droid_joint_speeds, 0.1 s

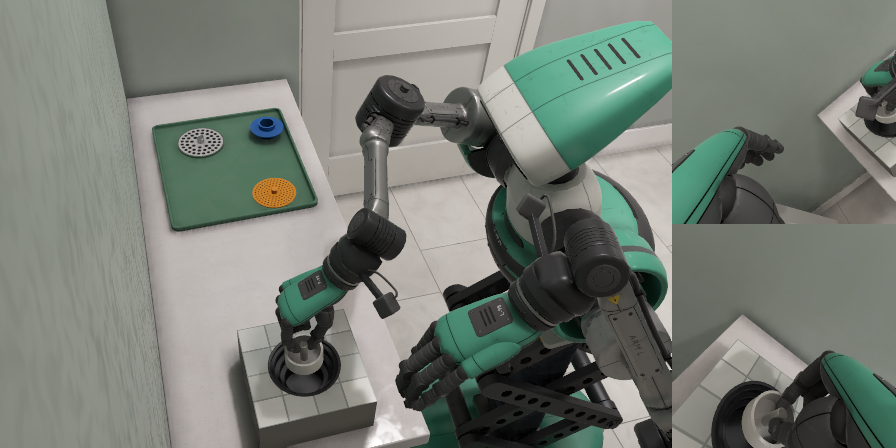R joints 127 -10 -92 67 -101 82 -107, 538 194 129, -1 0 -100, 100 10 -1, 0, tips 15 38 124, 16 60 125, 7 45 63, -10 43 56, -22 42 51. L joints 151 78 -79 99 96 -111 22, 400 397 325, 0 0 -100, -100 0 0, 96, tips 15 12 123, 21 -106 124, 4 -106 125, -13 -107 122, -28 -104 102. Torso joints 161. Base. Camera 648 807 1014, -16 -69 -71, -98 19 4

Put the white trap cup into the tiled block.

[-0.12, 0.16, -0.12, 0.35, -0.18, -0.24, 0.22, 1.00, 0.000, 0.000, 0.000, 0.000, 0.000, 0.000, 0.000, 0.000, 0.000, 0.000, 0.000, 0.000, 0.000, 0.000, 0.000, 0.00, -0.01, 0.00, 0.00, 0.00, 0.00, 0.01, 0.00, 0.000, 0.000, 0.000, 0.000, 0.000, 0.000, 0.000, 0.000, 0.000, 0.000, 0.000, 0.000, 0.000, 0.000, 0.000, 0.000, 0.000, 0.000, 0.00]
